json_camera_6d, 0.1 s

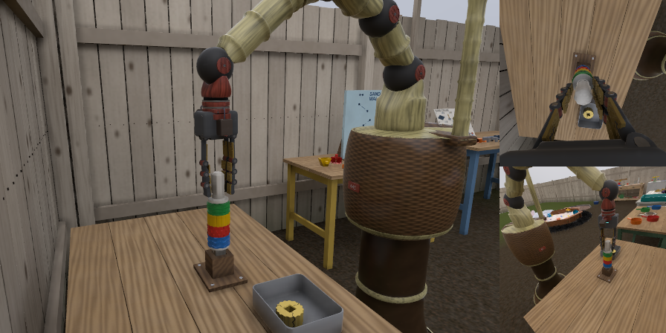R -77 47 854, 0 97 22, 81 -13 57, 43. Camera 474, 0 -97 -22
{"arm": {"position": [-0.077, 0.047, 0.854], "rotation": [-0.587, -0.181, 0.789, 0.810, -0.131, 0.572], "gripper": 0.043}}

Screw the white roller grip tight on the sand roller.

{"arm": {"position": [-0.077, 0.047, 0.854], "rotation": [-0.619, -0.176, 0.765, 0.785, -0.139, 0.603], "gripper": 0.043}}
